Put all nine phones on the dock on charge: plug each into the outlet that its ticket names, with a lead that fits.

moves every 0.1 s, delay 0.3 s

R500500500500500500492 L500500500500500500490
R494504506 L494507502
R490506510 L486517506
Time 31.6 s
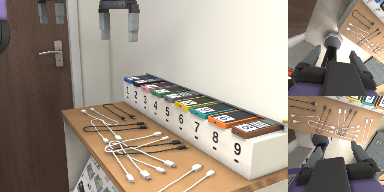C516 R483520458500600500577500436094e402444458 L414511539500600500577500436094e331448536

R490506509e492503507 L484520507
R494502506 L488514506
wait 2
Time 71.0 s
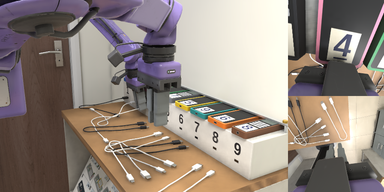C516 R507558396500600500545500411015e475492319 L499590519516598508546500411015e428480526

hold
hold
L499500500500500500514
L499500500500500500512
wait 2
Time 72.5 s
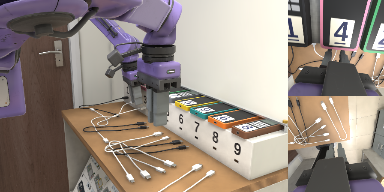C516 R507557396500600500546500411015e475492319 L493583517514599506530501404024e421476530

L480502500501538505500
L480502500501538505497e487512517
L480502500501537506500e487512516
L480503501501537506500
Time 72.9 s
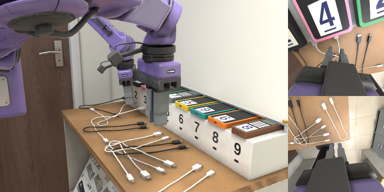C516 R507557396500600500546500411015e475492319 L486584517509600502486503401024e416480537

L482502501501534505500
L484502501500530505500
L489501500500521503500
L494501500500511502500
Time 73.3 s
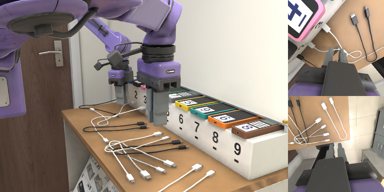C516 R507557396500600500546500411015e475492319 L479584517503600500445502417021e412483542

L497500500
hold
hold
hold
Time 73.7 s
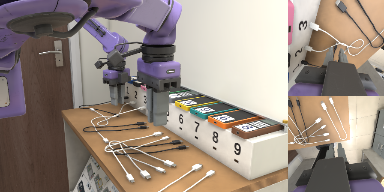C516 R507557396500600500546500411015e475492319 L476585517500600500427500432021e410484543

hold
L501500500
hold
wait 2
L501500499500501500500
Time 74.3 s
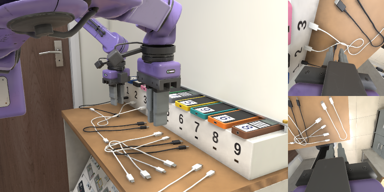C516 R507557396500600500546500411015e475492319 L476585517500600500427500432021e410484543

L501500499500502500500
hold
hold
hold
L495507505495501496500
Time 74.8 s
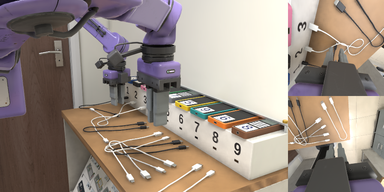C516 R507557396500600500546500411015e475492319 L476585517500600500426500433021e411484543

L491515510491501492500
L487523515488501489500
L487525515488501489500e463530526
L491523510491501492500
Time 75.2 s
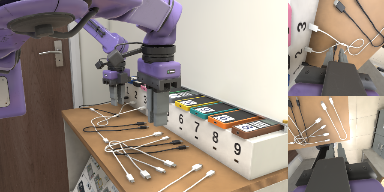C516 R507558396500600500546500411015e475492319 L475587518503600496425500434021e407486546

R500500500 L497519503
L504513495
L507507491
L507503492
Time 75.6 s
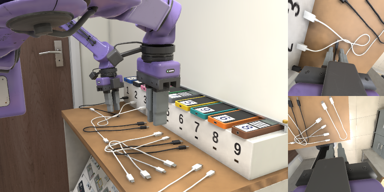C516 R507557397500600500546500411015e475492319 L472595522513598484424500434021e398495552

hold
hold
hold
hold
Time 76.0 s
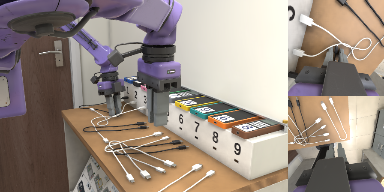C516 R507558396500600500546500411015e475492319 L474597519513598484425500434021e401495551

hold
L500499500500500500479
hold
hold
hold
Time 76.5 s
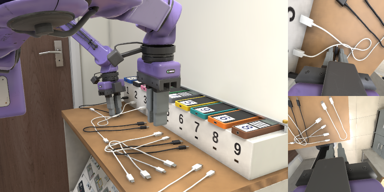C516 R507557396500600500546500411015e475492320 L474597519514598484425500434020e401495551

hold
hold
L493495508
L488488516
L485478521
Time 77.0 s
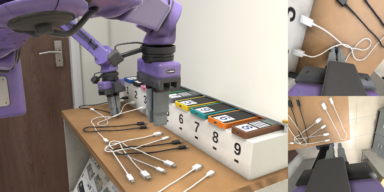C516 R507557396500600500546500411015e475492320 L474596519514598484425500434008e401495551

L487470520e468494507
L494464514500496500500e475491503
L502463509500491500500e483488500
L508469505500482500500e494485496
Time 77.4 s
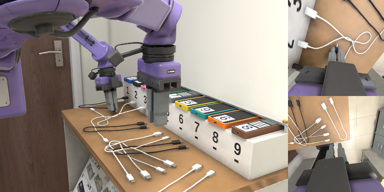C516 R507557396500600500546500411015e475492320 L470590525514598484425500434008e393493553

L511476504500474500500e500483494
L512484504500467500500e504482493
L512488505500464500500
L512490505500463500500
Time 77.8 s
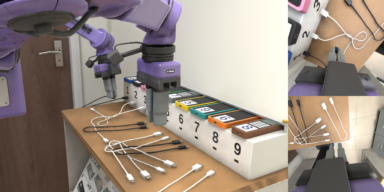C516 R507557396500600500546500411015e475492319 L471579528517598487437501422008e389489553

L512490505500463499500
L512490505500463499500
L512491505500463499500e514480485
L511491505500463499500
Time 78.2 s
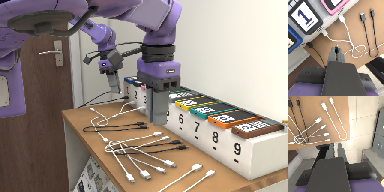C516 R507557396500600500546500411015e475492320 L475576529521598495475501403008e392482549

L511491505500463499500
L512492506500466499500
L515492507500470500500
L516495508500480500500
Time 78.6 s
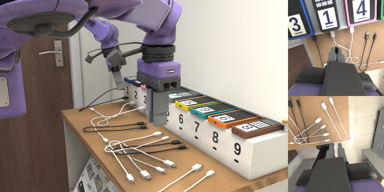C516 R507557396500600500546500411015e475492320 L480572531522597506524500403008e397475544

L516497508e513502496
L511500506
hold
hold
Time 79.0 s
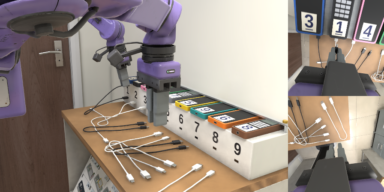C516 R507557396500600500546500411015e475492320 L484571534520597510545501411008e404471538

hold
hold
L501499500499499500500
L503500501
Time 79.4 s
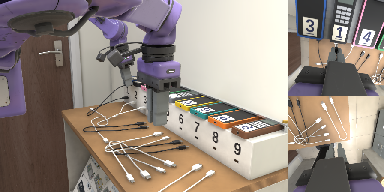C516 R507557396500600500546500411015e475492320 L486571534520597510545500411008e405472539

L505500503
L508500504
L510499505
L511499505
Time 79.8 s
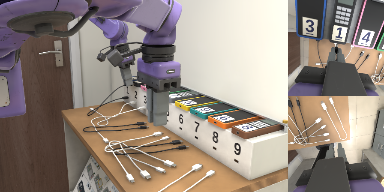C516 R507557396500600500546500411015e475492320 L487571535520598510546500411008e405473539

L512499505
L512499506
L510499505
L508499503
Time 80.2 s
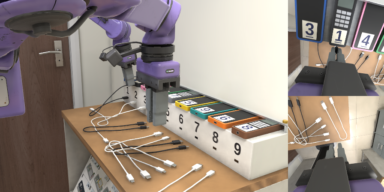C516 R507557396500600500546500411015e475492320 L488571536519598509546500411008e407474539

L504499501
L500499499
L499499498
L499499498
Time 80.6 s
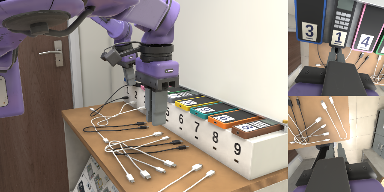C516 R506557396500600500546500411015e475492320 L489571536518598509546500411008e408475539

L499499499
hold
hold
L499499498500500500514
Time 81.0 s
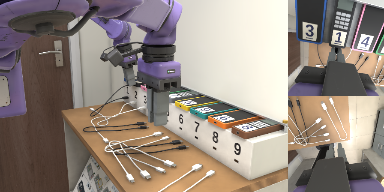C516 R507557396500600500545500411015e475492319 L489571536520598510546500411008e407473539

L499499498500500500512
L499499499
hold
L497494501500499500500
L493484500500496500500
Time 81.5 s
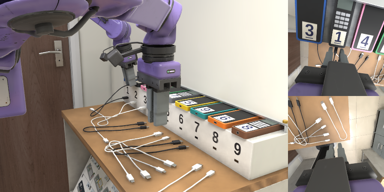C516 R507557396500600500545500411015e475492319 L489571535520598510546500411020e407473539

L484479500499489501500e484486497
L474484501498480502500e482484495
L465492503497471503500e482483494
L461498504496466503500
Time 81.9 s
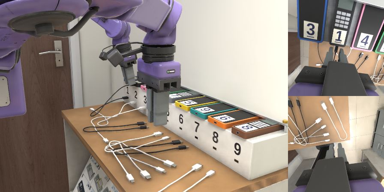C516 R507558396500600500546500411015e475492320 L487568536520597510548500412020e404470538

L459500505496464503500
L457501505495463503500
L457501504495462503500e482483489
L457502504495462503500e483485490
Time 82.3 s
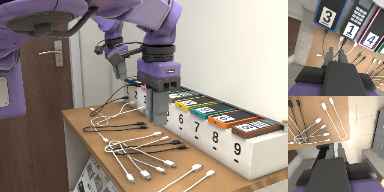C516 R507557396500600500546500411015e475492320 L476565536513598512574498433020e397464535

L460505503496462503500e487487490
L464510503496462503500
L470516502495462502500
L475522502495463501500
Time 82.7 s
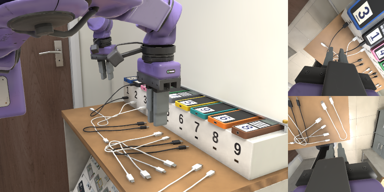C516 R507557396500600500546500411015e475492320 L462565538506599511595498470020e391459532

L481528501495463500500e512501497
L485534500495463500500e518506500
L488535500495465499500e521509501
L491533500496468499500e520509502
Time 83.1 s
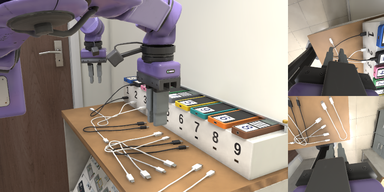C516 R507557396500600500546500411015e475492320 L452571538500600506599499514020e393457529

L493525501497476499500
L496514500499486499500
hold
hold
